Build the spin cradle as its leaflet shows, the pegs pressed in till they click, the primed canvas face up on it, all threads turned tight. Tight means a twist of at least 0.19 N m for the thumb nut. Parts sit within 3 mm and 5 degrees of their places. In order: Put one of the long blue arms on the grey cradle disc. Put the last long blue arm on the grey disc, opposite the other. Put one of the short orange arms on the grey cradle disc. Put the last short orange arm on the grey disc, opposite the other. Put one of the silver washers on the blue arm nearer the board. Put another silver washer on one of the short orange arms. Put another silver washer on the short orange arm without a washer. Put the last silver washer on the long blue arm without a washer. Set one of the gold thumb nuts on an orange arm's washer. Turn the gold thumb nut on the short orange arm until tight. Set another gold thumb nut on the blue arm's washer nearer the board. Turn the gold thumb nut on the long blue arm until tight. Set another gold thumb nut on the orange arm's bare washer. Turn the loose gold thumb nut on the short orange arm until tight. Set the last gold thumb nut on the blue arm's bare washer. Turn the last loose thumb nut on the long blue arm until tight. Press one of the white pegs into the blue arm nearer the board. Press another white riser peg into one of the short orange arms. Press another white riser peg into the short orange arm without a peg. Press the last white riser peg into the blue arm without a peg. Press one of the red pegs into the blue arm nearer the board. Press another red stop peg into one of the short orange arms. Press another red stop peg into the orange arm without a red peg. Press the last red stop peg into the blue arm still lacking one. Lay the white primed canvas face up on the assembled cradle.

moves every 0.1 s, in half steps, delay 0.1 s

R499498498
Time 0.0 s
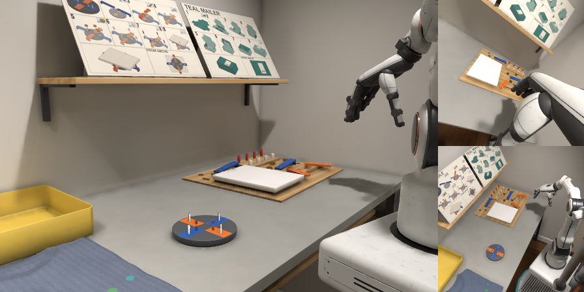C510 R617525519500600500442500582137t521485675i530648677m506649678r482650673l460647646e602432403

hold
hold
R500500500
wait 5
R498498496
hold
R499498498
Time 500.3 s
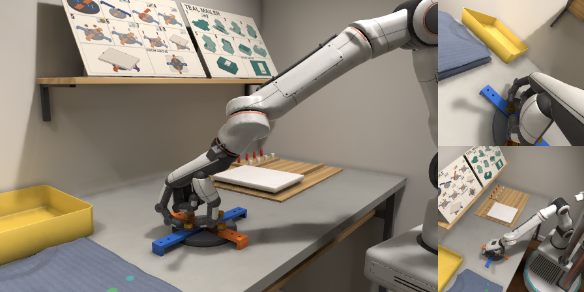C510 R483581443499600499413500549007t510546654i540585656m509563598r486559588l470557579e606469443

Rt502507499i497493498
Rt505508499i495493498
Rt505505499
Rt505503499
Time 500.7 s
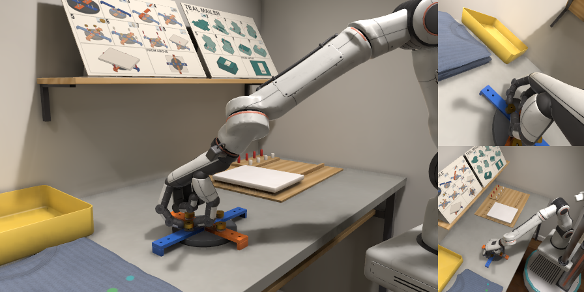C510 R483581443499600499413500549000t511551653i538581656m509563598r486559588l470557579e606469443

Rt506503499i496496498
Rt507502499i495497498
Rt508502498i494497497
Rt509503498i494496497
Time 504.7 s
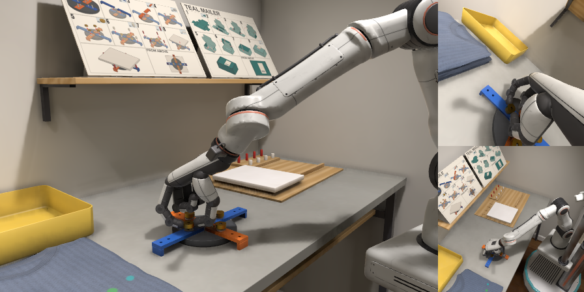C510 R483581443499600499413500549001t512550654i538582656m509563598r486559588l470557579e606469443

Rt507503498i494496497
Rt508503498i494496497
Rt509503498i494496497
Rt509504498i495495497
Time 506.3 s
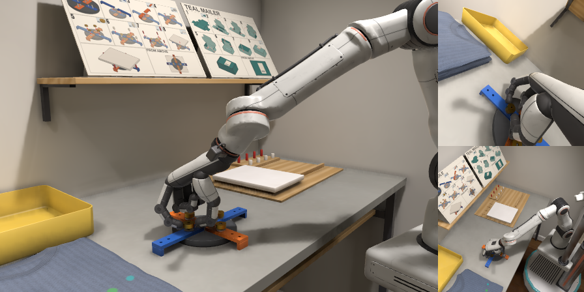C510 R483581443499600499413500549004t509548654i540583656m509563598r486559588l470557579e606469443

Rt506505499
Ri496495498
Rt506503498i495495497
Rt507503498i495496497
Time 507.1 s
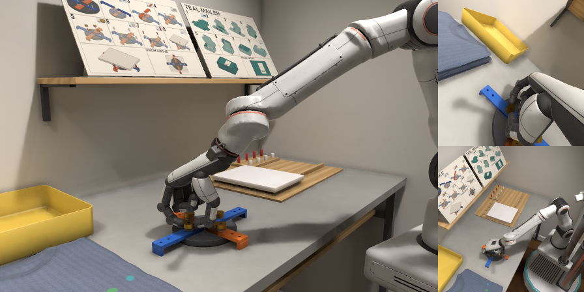C510 R483581443499600499413500549007t519546654i529586656m509563598r486559588l470557579e606469443

Rt507505497i497494497
Rt503500499i498499499
Rt501497500i499502500
Rt501496500i500504500
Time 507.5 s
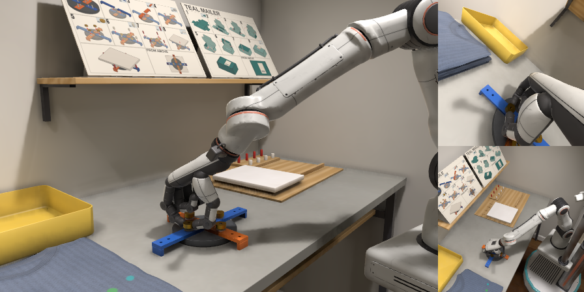C510 R483581443499600499413500549010t524544654i525587656m509563598r486559588l470557579e606469443

Rt498497500i503503500
Rt492499500i508500500
Rt487503500i512497500
Rt487506500i512494500
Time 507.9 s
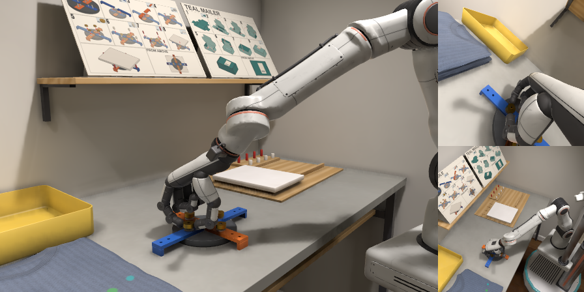C510 R483581443499600499413500549014t518541654i531589656m509563598r486559588l470557579e606469443

Rt493506499i507494499
Rt499507499i500494498
Rt504507499i496493498
Rt505507499i495493498
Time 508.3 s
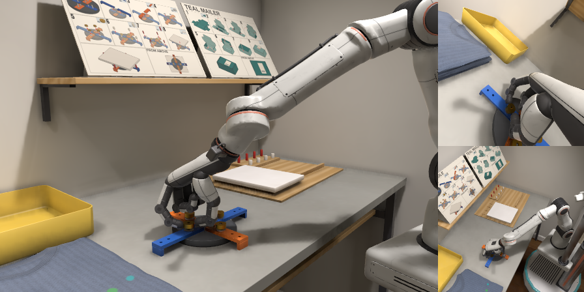C510 R483581443499600499413500549002t510550653i540582655m509563598r486559588l470557579e606469443

Rt505504499
R503500501t506503499i496495498
Rt507502499i495496498
Rt507502498i494496497
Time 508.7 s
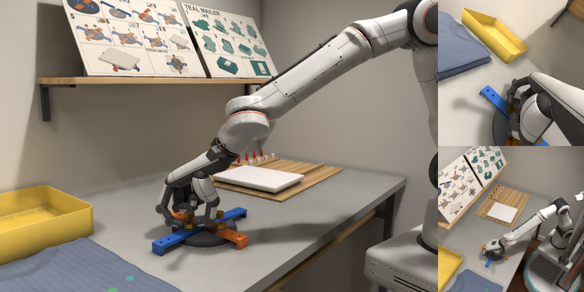C510 R483581443499600499413500549002t512549654i537582656m509563598r486559588l470557579e606469443

Rt508503498i494496497
Rt508503498i494496497
Rt508504498i495496497
Rt508505498i496495498
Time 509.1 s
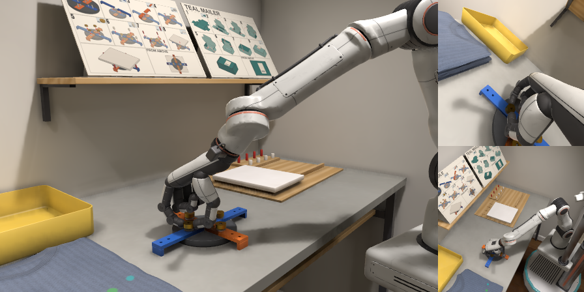C510 R483581443499600499413500549007t520546654i528585656m509563598r486559588l470557579e606469443

hold
Rt502498500i498501500
Rt501495500i500504500
Rt499496500
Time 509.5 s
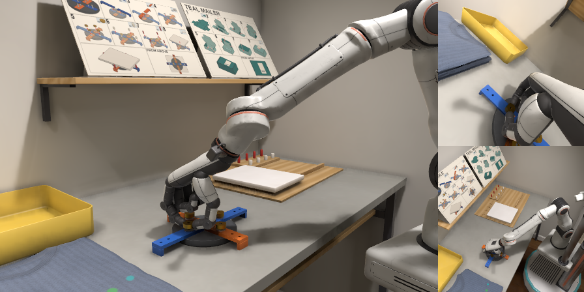C510 R483581443499600499413500549010t524544654i525587656m509563598r486559588l470557579e606469443

Rt495498500i506502500
Rt489502500i511498500
Rt487505500i513495500
Rt490506499i509494499
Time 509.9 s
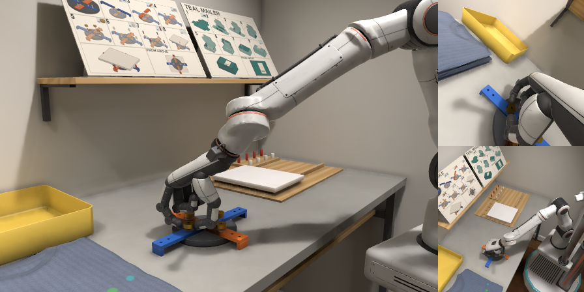C510 R483581443499600499413500549011t513543654i537587656m509563598r486559588l470557579e606469443

Rt496506499i502494499
Rt502507499i497494498
Rt505508499i495493498
Rt506505499
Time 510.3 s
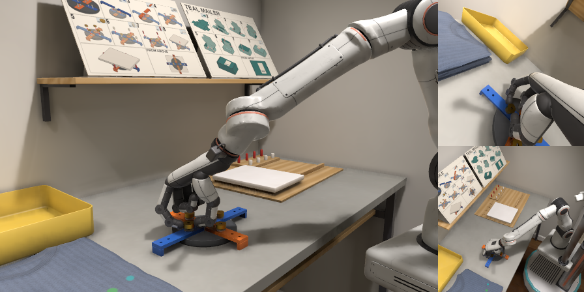C510 R483581443499600499413500549001t510550653i539581655m509563598r486559588l470557579e606469443

Ri496495498
Rt506502499i496496498
Rt507502499i495496498
Rt508502498i495497497
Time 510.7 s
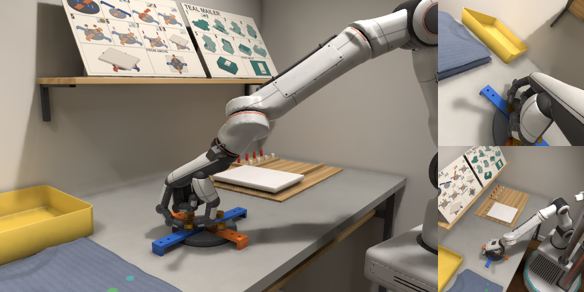C510 R483581443499600499413500549003t513549654i536582656m509563598r486559588l470557579e606469443

Rt508503498i494497497
Rt508504498i494496497
Rt508504498i495495498
Rt507505498i497495498
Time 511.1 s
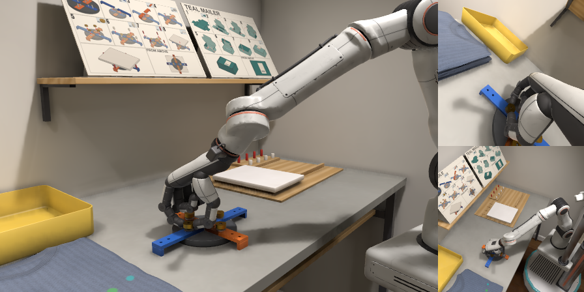C510 R483581443499600499413500549008t521546654i527585656m509563598r486559588l470557579e606469443

Rt503499500i498500500
Rt501497500i499503500
Rt501496499i500504499
Rt497497499i504503499
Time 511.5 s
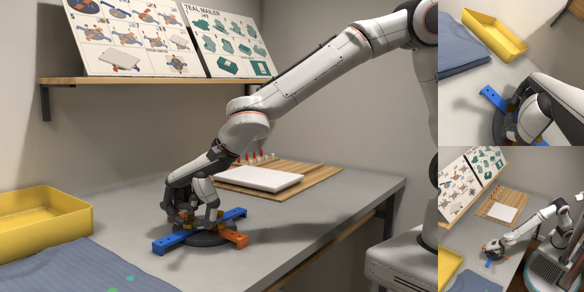C510 R483581443499600499413500549011t524543654i525588656m509563598r486559588l470557579e606469443

Rt491500500i509500500
Rt487504500i512496500
Rt488506500i511494500
Rt494506500i505494500
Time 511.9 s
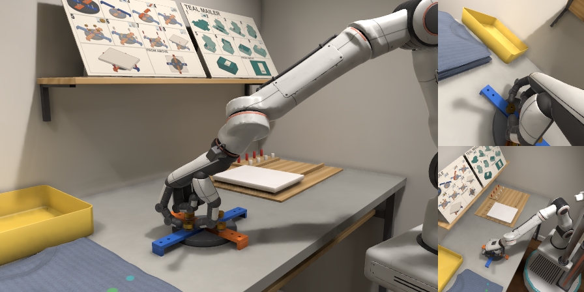C510 R483581443499600499413500549009t511545653i539586656m509563598r486559588l470557579e606469443

Rt501507500i500494499
Rt505508499i496493498
Rt506506499i496494498
Ri496495498
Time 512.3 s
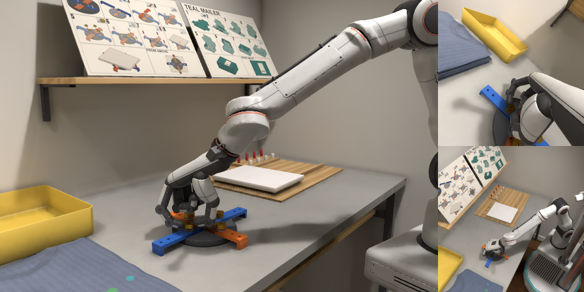C510 R483581443499600499413500549000t511551654i539581656m509563598r486559588l470557579e606469443

Rt505503499i495496498
Rt506502498
Rt508502498i495497497
Rt508503498i494497497
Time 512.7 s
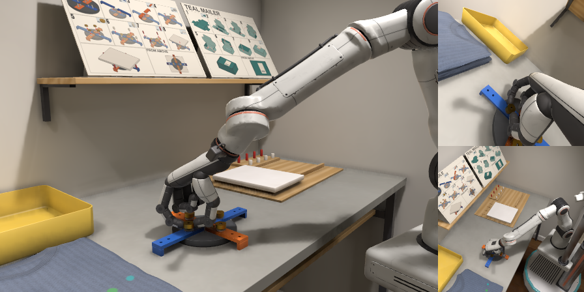C510 R483581443499600499413500549003t514549654i535583656m509563598r486559588l470557579e606469443

Rt509503498i494496497
Rt509504498i495495498
Ri496495498
Rt504500499i497500499
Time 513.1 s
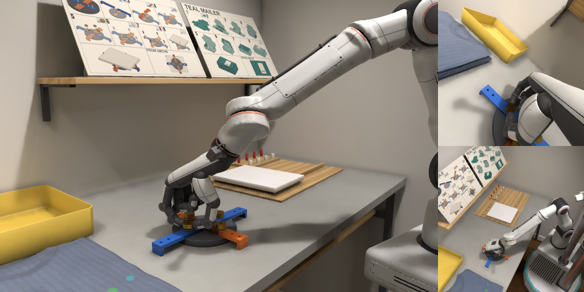C510 R483581443499600499413500549008t522545654i527585656m509563598r486559588l470557579e606469443

Rt502498499i499502499
Rt501496499i500504499
Rt499497500i502503500
Rt493499500i506501500
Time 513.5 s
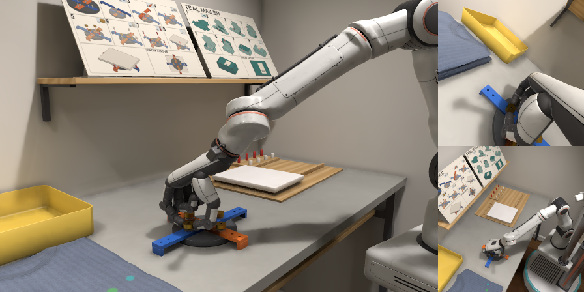C510 R483581443499600499413500549013t524542653i526589655m509563598r486559588l470557579e606469443

Rt488503500i511498500
Rt487506500i512495500
Rt492506500i508494500
Rt499506499i502494499
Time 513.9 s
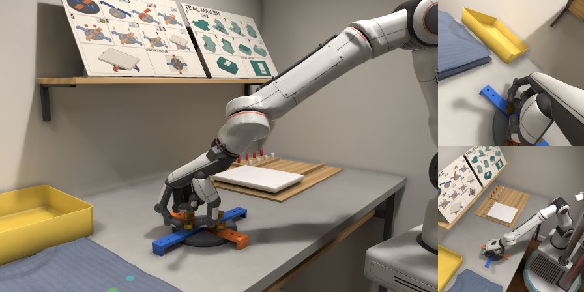C510 R483581443499600499413500549007t509546654i540585656m509563598r486559588l470557579e606469443

Rt503507499i497493498
Rt505508499i495493498
Rt505505500
Rt505503499i496496498
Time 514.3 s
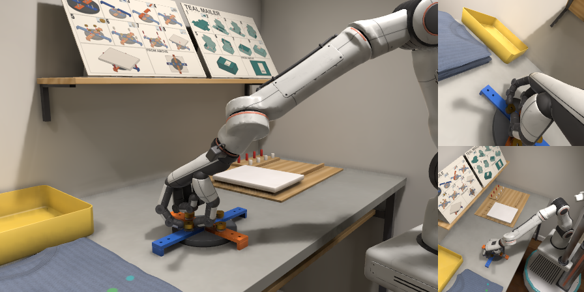C510 R483581443499600499413500549000t511551654i538581656m509563598r486559588l470557579e606469443

Rt506503499i496496498
Rt507502498i495497497
Rt508502498i494497497
Rt509503498i494496497
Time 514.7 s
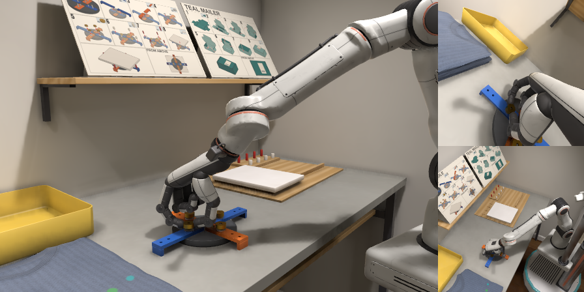C510 R483581443499600499413500549004t515548654i534583656m509563598r486559588l470557579e606469443

Rt509504498i495496498
Rt508505498i496495498
hold
Rt503499499i498501499
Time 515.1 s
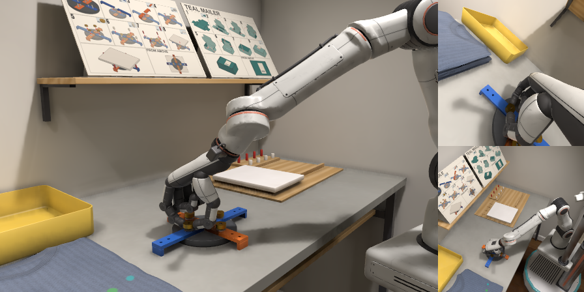C510 R484581443499600499413500549008t523545654i526585656m509563598r486559588l470557579e606469443

Rt502496499i499504499
Rt501496500i501504500
Rt496498500i505502500
Rt490501500i510499500
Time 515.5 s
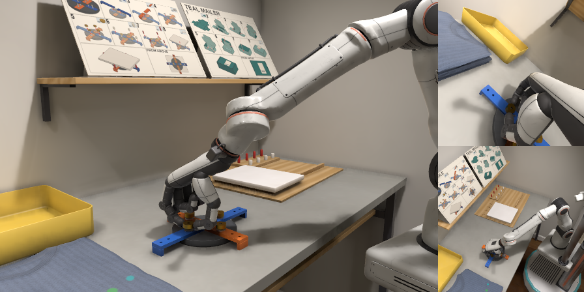C510 R483581443499600499413500549014t524541654i526589656m509563598r486559588l470557579e606469443

Rt486505500i512496500
Rt489506500i510495500
Rt496506500i504494500
Rt502507499i498493499
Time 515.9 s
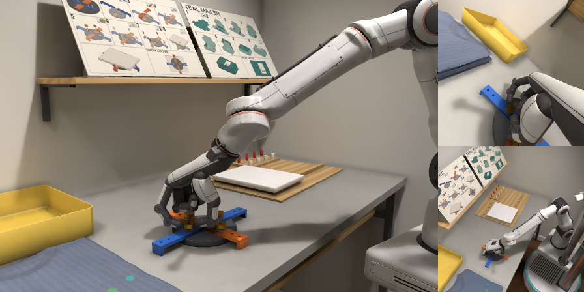C510 R483581443499600499413500549007t509546654i540585656m509563598r486559588l470557579e606469443

Rt505508499i495492498
Rt505505499
Rt505504499i496495498
Rt506503499i496496498
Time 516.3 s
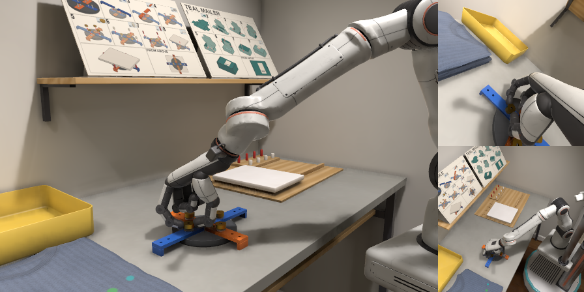C510 R483581443499600499413500549001t512550654i538581656m509563598r486559588l470557579e606469443

Rt506503498i495496497
Rt508502498i495497497
Rt509503498i494497497
Rt509504498i494496497
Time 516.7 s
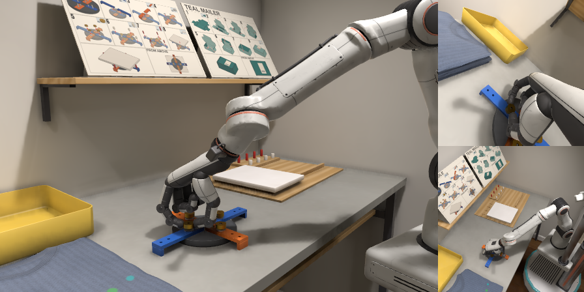C510 R483581443499600499413500549006t517547654i532584656m509563598r486559588l470557579e606469443

Rt509505498i495495498
Ri496495498
Rt504500499i498500499
Rt502497499i499503499
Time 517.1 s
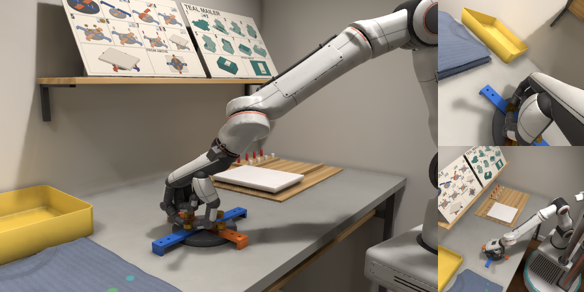C510 R484581444499600499413500549009t523544654i525586656m509563598r486559588l470557579e606469443

Rt501496499i500504499
Rt498497500i503503500
Rt492500500i508500500
Rt488504500i512496500
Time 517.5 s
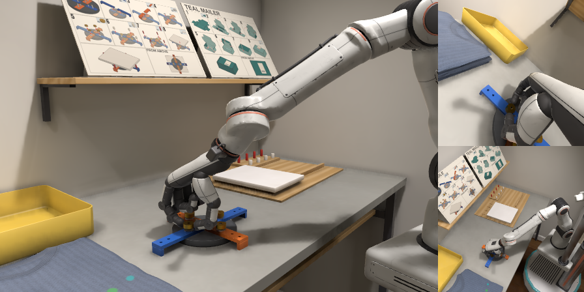C510 R483581443499600499413500549015t521541654i529590656m509563598r486559588l470557579e606469443

Rt487506500i511494500
Rt493506500i507494500
Rt499506499i500494499
Rt504508499i496493498
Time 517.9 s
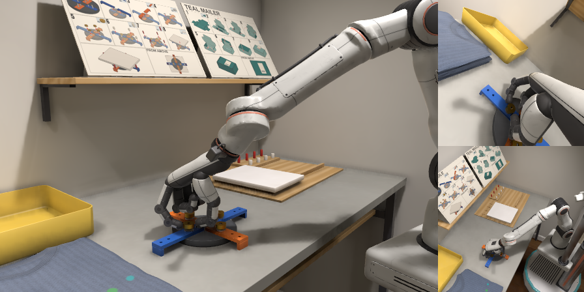C510 R483581443499600499413500549004t509548653i540582656m509563598r486559588l470557579e606469443

Rt505507499i495493498
Rt505504499i496495498
Rt505503499
Rt507503498i496496497
